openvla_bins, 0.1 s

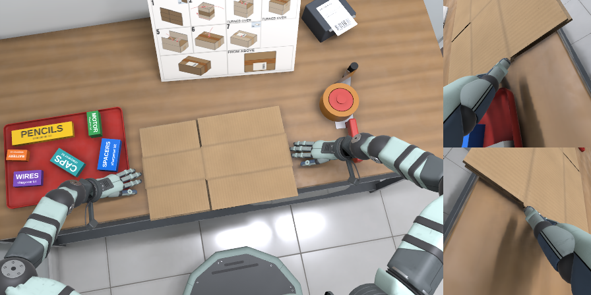R 297 38 1252, 16 29 94, -95 -22 23, 26, tips 46 87 62, 23 121 81, 3 130 84, -15 122 82. L -312 137 1221, -14 35 93, -81 50 -31, 23, tips 47 -87 62, 22 -118 85, 3 -129 86, -15 -119 84. Base. Camera 1222, 1 -26 -97

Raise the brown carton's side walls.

125 128 127 128 128 128 78 128 128 128 128 127 128 128 127 129 128 128 128 130 127 128 128 128 128 68 128 128 128 128 128 128 128 128 128 129 127 127 128 128 128
